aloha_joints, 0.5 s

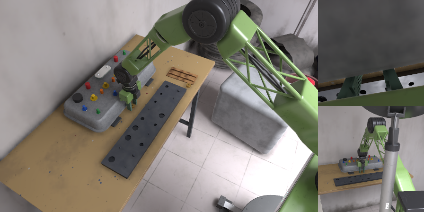R joints -14 52 91 0 37 0, 919 213 4, 0 0 -100, 25 -97 0, 35. Torso joints 623. Camera 302 666 933, 44 -46 -77, -72 -70 0
[-0.243, 0.915, 1.590, 0.002, 0.642, -0.009, 0.33, 0.623]

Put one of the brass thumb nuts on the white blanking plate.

[-0.243, 0.916, 1.590, 0.002, 0.639, -0.009, 0.15, 0.623]
